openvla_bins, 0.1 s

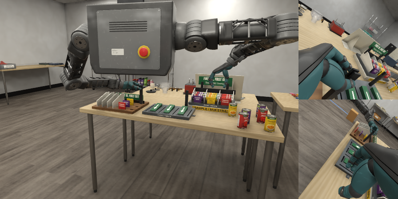R 406 -82 1160, 0 97 24, -94 -9 34, 49, tips 15 15 124, 21 79 126, 4 79 125, -13 79 122. L -64 -84 1485, 87 40 -28, -38 21 -90, 11, tips 15 -33 125, 24 -58 126, 7 -59 125, -10 -42 56. Base. Camera 431, 0 -97 -24

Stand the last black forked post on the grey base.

128 128 128 128 128 128 129 128 128 128 128 128 128 128 128 128 128 128 128 145 124 131 128 128 128 0 128 128 128 128 128 128 128 128 128 128 128 128 128 128 128
